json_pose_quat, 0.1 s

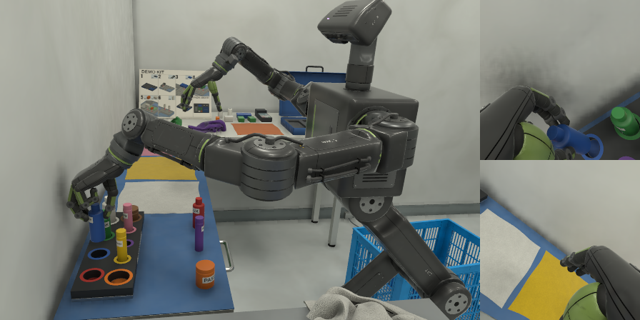R 383 -379 1059, 0 0 -100, 100 0 0, 96, tips 15 -12 123, 21 106 124, 4 106 125, -13 107 122, -28 104 102. L 652 127 926, 0 0 -100, -100 0 0, 25, tips 15 -26 124, 24 -65 125, 6 -66 125, -10 -43 56, -22 -42 51. Base. Camera 491 934 1321, -17 -93 -32, -98 17 5
{"right": {"position": [0.383, -0.379, 1.059], "rotation": [0.001, -0.707, -0.707, 0.000], "gripper": 0.096, "thumb": [0.015, -0.012, 0.123], "index": [0.021, 0.106, 0.124], "middle": [0.004, 0.106, 0.125], "ring": [-0.013, 0.107, 0.122], "little": [-0.028, 0.104, 0.102]}, "left": {"position": [0.652, 0.127, 0.926], "rotation": [0.003, -0.707, 0.707, 0.000], "gripper": 0.025, "thumb": [0.015, -0.026, 0.124], "index": [0.024, -0.065, 0.125], "middle": [0.006, -0.066, 0.125], "ring": [-0.010, -0.043, 0.056], "little": [-0.022, -0.042, 0.051]}, "base": [0.000, 0.000, 0.000]}

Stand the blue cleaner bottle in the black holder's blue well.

{"left": {"position": [0.652, 0.127, 0.906], "rotation": [0.004, -0.707, 0.707, -0.001], "gripper": 0.010, "thumb": [0.016, -0.036, 0.122], "index": [0.023, -0.060, 0.123], "middle": [0.006, -0.061, 0.123], "ring": [-0.010, -0.044, 0.056]}}
